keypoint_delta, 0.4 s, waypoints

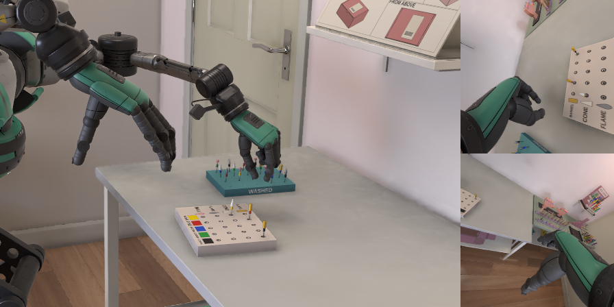R -134 320 996, 0 100 0, 100 0 7, 96, tips 15 -12 123, 21 106 124, 4 106 125, -13 107 122, -28 104 102. L 87 523 1550, 13 98 16, -86 2 52, 5, tips 15 -33 124, 15 -61 126, 6 -44 74, -9 -40 66, -21 -40 59. Camera 614, 1 30 96, 100 -4 0

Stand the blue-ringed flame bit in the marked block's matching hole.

R500500500 L537515650498500502503500494t500500500i500500500m500500499r500500500l500500500
